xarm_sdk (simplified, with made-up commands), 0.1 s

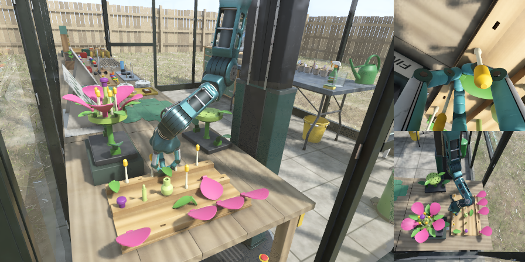R 354 9 46, -2 -17 -99, 12 98 -17, 4, tips 0 -5 147, 11 7 151, -12 7 151. Base. Camera 672 646 509, -53 -74 -41, -83 56 4
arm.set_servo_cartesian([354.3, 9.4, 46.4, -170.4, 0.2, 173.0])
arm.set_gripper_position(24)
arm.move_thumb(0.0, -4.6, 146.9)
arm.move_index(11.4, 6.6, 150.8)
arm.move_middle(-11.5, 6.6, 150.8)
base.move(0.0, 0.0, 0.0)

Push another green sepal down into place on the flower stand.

arm.set_servo_cartesian([354.0, 8.4, 63.4, -170.3, 0.2, 173.1])
arm.set_gripper_position(0)
arm.move_thumb(0.0, -1.3, 145.1)
arm.move_index(-5.1, -2.5, 141.2)
arm.move_middle(4.4, -2.7, 141.3)
base.move(-0.2, 0.0, 0.0)
